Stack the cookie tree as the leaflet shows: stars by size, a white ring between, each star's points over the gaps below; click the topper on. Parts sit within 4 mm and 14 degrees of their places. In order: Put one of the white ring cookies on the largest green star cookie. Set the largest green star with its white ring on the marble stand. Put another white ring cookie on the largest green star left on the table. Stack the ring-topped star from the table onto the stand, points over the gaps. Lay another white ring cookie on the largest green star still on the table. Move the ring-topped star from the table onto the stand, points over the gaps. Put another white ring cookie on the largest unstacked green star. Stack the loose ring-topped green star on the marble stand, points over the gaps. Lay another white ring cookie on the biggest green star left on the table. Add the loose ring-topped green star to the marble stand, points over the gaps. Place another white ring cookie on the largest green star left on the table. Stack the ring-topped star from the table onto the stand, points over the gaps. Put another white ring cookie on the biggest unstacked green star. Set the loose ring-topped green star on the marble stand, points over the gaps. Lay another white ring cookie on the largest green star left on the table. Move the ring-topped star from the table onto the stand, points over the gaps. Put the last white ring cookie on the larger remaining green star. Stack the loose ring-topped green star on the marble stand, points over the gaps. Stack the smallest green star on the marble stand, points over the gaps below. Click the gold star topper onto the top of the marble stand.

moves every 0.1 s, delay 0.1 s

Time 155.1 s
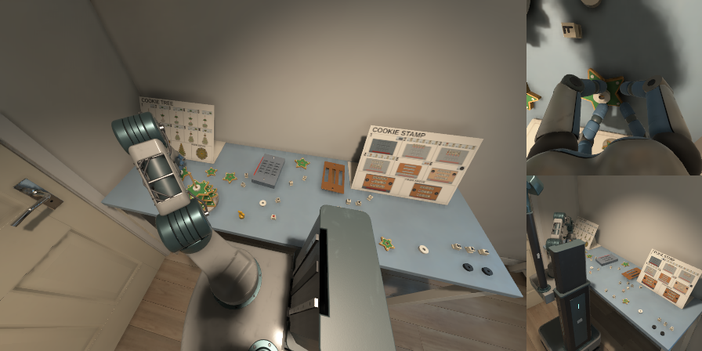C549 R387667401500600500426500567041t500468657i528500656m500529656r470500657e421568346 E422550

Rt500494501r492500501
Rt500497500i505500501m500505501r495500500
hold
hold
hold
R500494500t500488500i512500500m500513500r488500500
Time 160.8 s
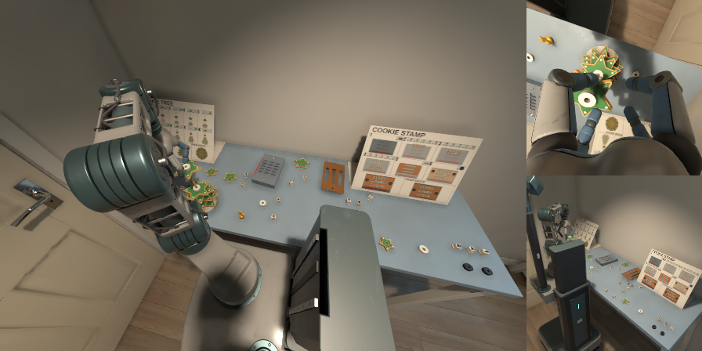C549 R420615359500600500424500564067t500452657i538500656m500539656r452500657e451546294 E422550

Rr510502498
R500500500r510503498
Rr510503498
R500503499500499500500r510503498
R500505498500497500500t500505499r510503498
R500506499r510503498
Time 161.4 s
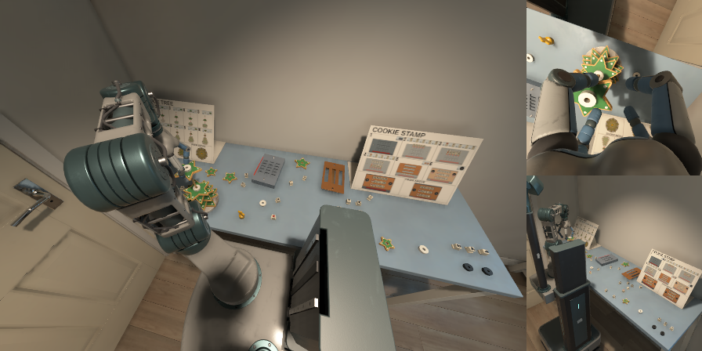C549 R420616359500600500423500564067t500452657i538500656m500539656r452500657e451546294 E422550

R500505500r510503498
R500505500r510503498
R500505500r510503498
R500504500r510503498
R500504500r510503498
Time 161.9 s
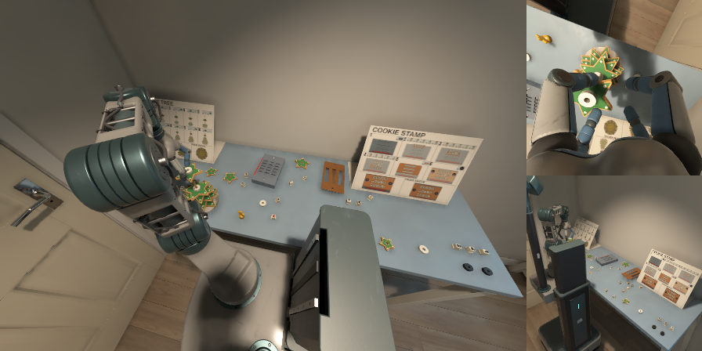C549 R420619359500600500422500562068t500452657i538500656m500539656r453500657e451546295 E422550

R500505500r510503498
R500507500r510503498
R500513500r510503498
R500521500r510503498
R500531500r510503498
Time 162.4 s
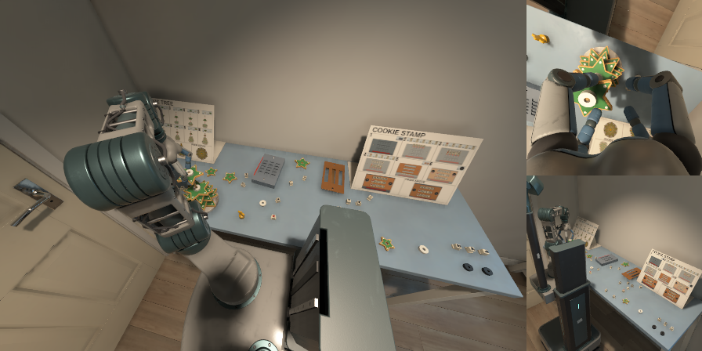C549 R420625359500600500422500562068t500452657i538500656m500539656r453500657e450546296 E422550

R500538500r510503498
R500534500r510503498
R501524500t500504500r507502499
R501512499t500501500r502501500
Rt500499500i501500500m500501500r499500500
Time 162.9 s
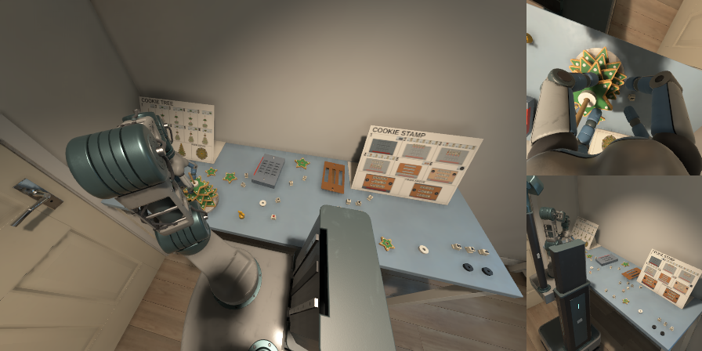C549 R420641359500600499422500562068t500451657i538500656m500539656r453500657e448546300 E422550

Rt500497500i504500500m500504500r497500500
Rt500495500i506500500m500506500r495500500
Rt500491500i514500501m500513501r491500500
Rt500491500i513500501m500513502r491500500
Rt500492500r492500500
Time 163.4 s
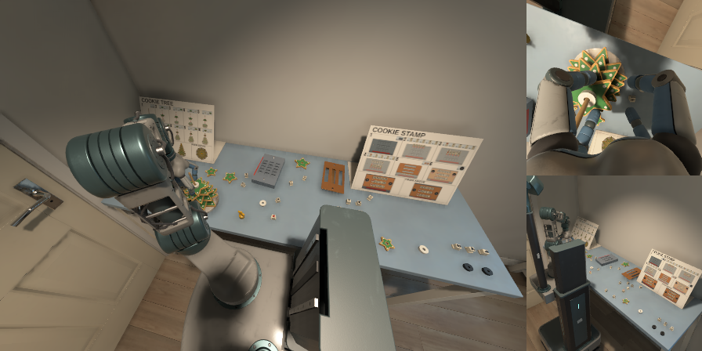C549 R420641359500600500422500562083t500444657i547500657m500547656r446500658e448546300 E422550

Ri506500501r494500500
Rm500503500
Rt500501500i499500500m500499500r501500500
Rt500505499i493500499m500494499r508500499
Rt500507500i490500499m500491499r512500499
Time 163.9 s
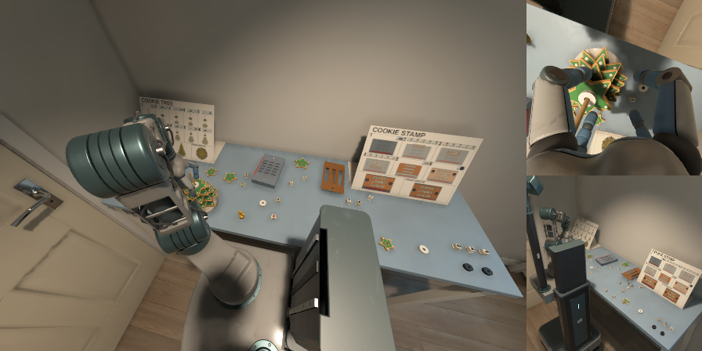C549 R420641359500600500422500562096t500439657i554500658m500554657r441500658e448546300 E422550

Rt500507500i492500499
R501496500t500503500i497500500m500497500r506500500
R503488501t500498500i506500500m500505500r497500500
R511483502t500492500i514500501m500514501r489500501
R526482503t500491501i516500501m500516501r486500501
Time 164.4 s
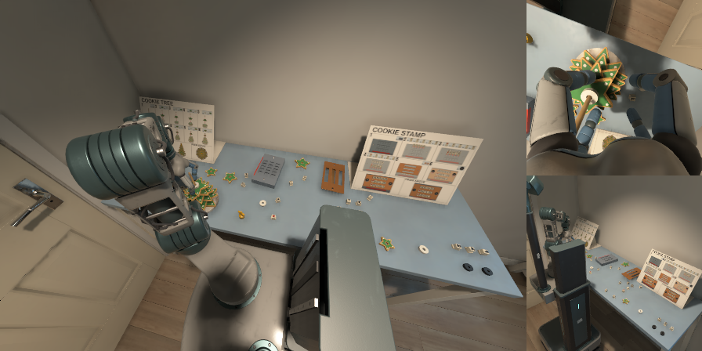C549 R421638359500600500422500562085t500445657i549500657m500549657r450500657e450546298 E422550

R540484504t500512500i488500500m500488500r512500500
R547488505t500512500i488500500m500488500r512500500
R549491505500501500500i488500500m500488500r512500500
R550492504500502499500t500511500i494500500m500494500r506500500
R551493503500505499500t500505500i495500500m500494500r506500500
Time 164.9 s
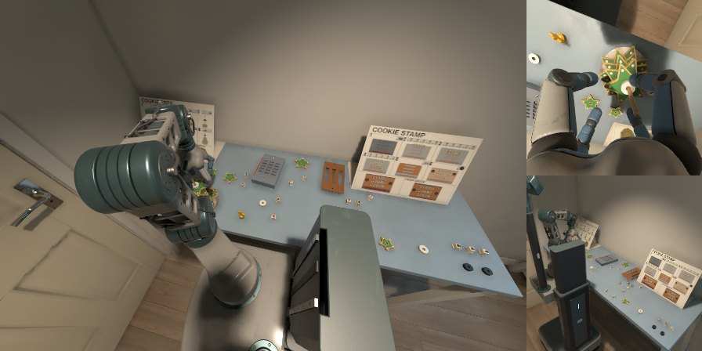C549 R444630362499600500422499563075t500452658i546500658m500546658r454500658e456548292 E422550

R551494502500510499500t500505500i494500500r506500500
R551494501499514499500t500502499i496500499m500496499r504500499
R551495500499516500500t500506499i492500498m500493498r507500498
R551496499500517500500t500501499i498500499m500498499r502500499e497501509
R550498496500517499500t500503500i494500499m500494499r506500499e498500511
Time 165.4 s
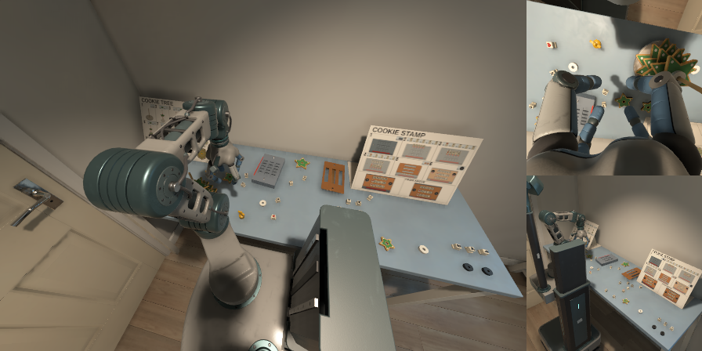C549 R472627362499600500439499579058t500461657i538500657m500538657r462500657e455550294 E422550

R548498494500518499500t500500501i503500501m500502501r498500501
R548499493500518499500t500500501
R547500491499517499500
R545500488499517499500
R544501487500518499500
